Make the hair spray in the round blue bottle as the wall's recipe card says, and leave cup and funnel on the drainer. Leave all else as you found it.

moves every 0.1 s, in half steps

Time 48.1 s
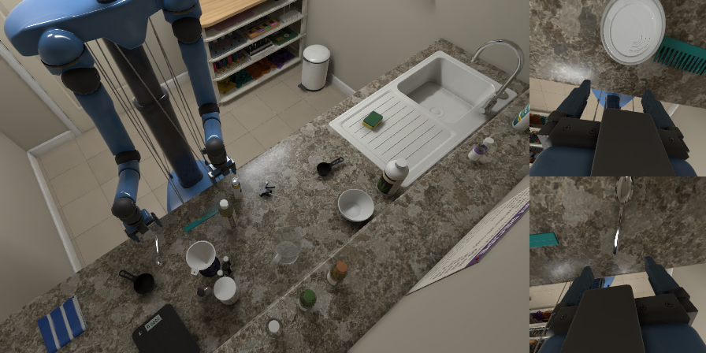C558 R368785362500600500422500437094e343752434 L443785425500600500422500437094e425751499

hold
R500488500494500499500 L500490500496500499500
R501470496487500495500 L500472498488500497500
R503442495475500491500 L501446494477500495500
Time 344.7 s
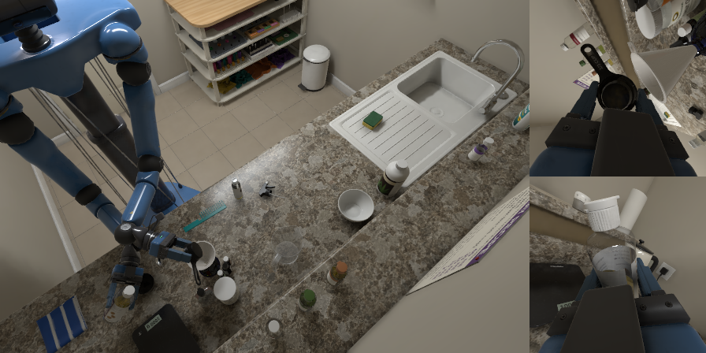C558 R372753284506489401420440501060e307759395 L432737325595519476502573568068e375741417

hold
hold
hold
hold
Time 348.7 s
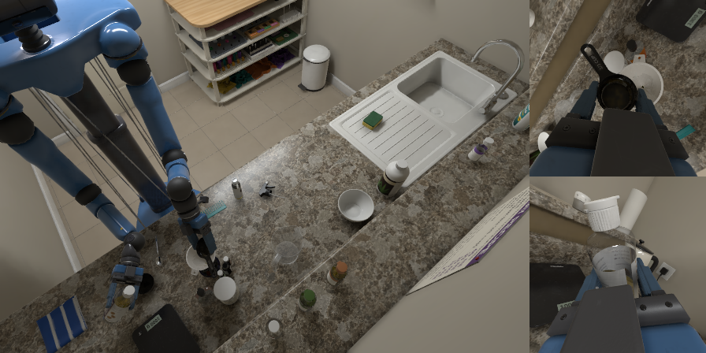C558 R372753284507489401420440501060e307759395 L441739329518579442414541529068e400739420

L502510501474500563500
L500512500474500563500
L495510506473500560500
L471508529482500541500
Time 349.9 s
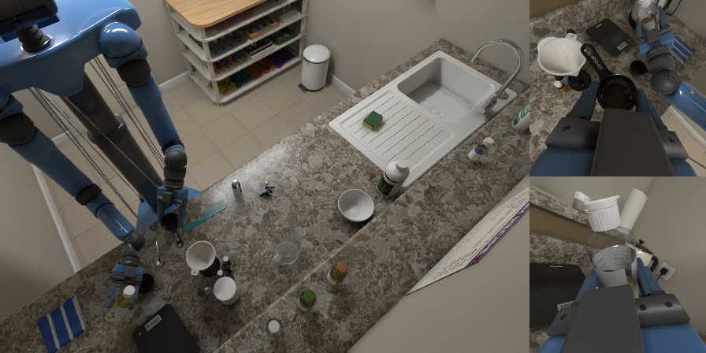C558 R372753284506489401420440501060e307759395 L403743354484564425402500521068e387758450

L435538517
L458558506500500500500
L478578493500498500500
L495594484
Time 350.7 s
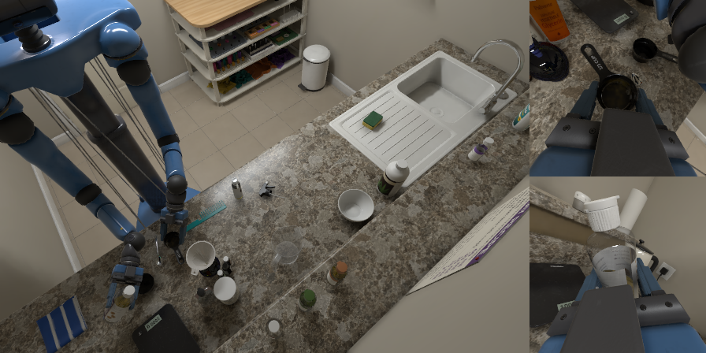C558 R372753284506489401420440501060e307759395 L397781348484565425402500520068e378762464

L508586486
L504566495500498500500
L502544501
L502526501
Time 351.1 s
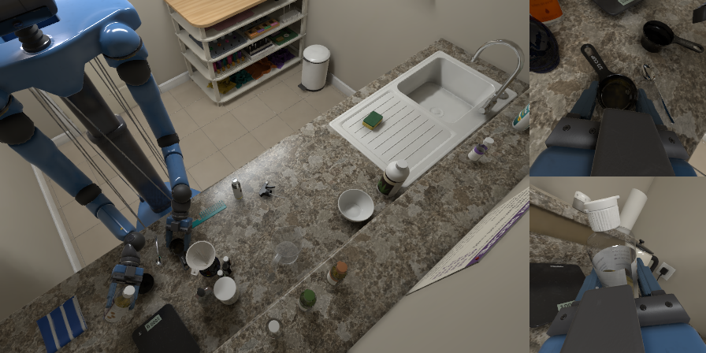C558 R372753284506489401420440501060e307759395 L398794347485565425402499519068e378762465

L502514501
hold
hold
hold
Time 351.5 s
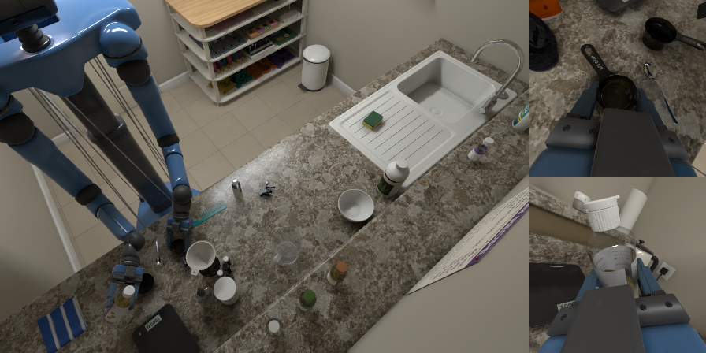C558 R372753284506489401420440501060e307759395 L398795347485565425402500519068e378762465

hold
hold
hold
L499500502500500500520
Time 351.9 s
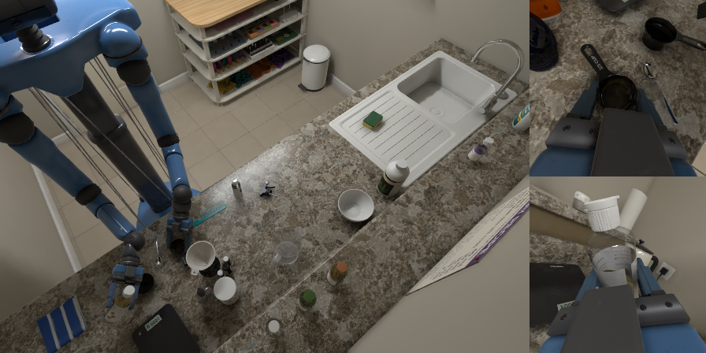C558 R372753284506489401420440501060e307759395 L398795347485565425402500519068e378762465

hold
hold
hold
hold
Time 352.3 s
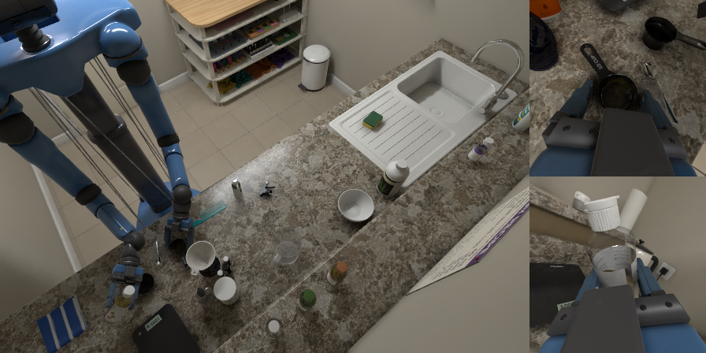C558 R372753284506489401420440501060e307759395 L398795347485565425402500519088e378762465

L500498500
hold
hold
hold
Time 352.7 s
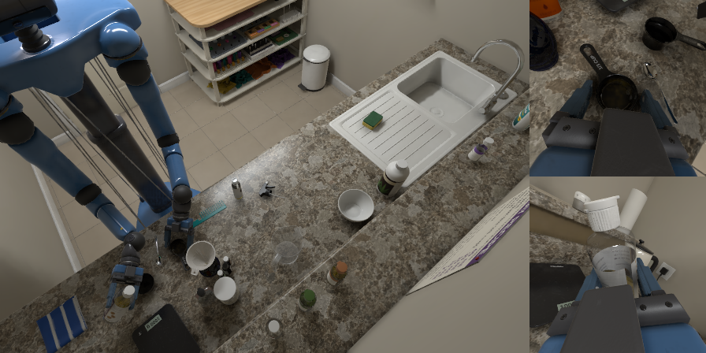C558 R372753284506489401420440501060e307759395 L398795347485565425402500519088e378762465

hold
hold
hold
hold
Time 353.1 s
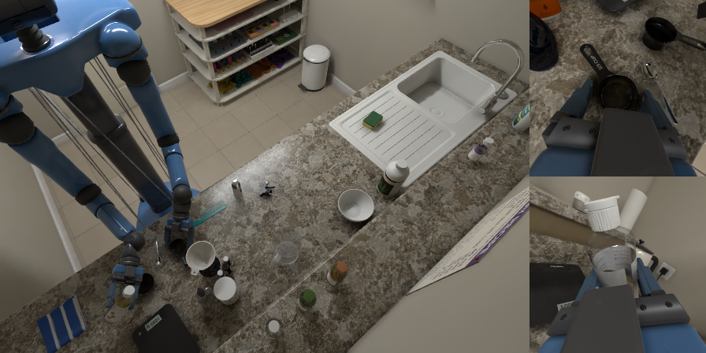C558 R372753284506489401420440501060e307759395 L398795347485565425402500519088e378762465

hold
hold
hold
hold
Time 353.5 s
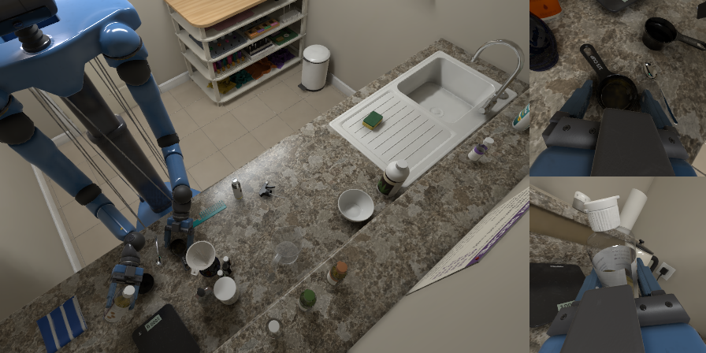C558 R372753284506489401420440501060e307759395 L398795347485565425402500519088e378762465

hold
hold
hold
hold
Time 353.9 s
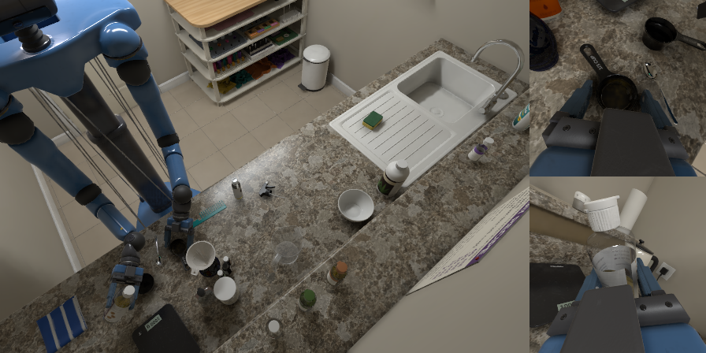C558 R372753284506489401420440501060e307759395 L398795347485565425402500519088e378762465

hold
hold
hold
hold
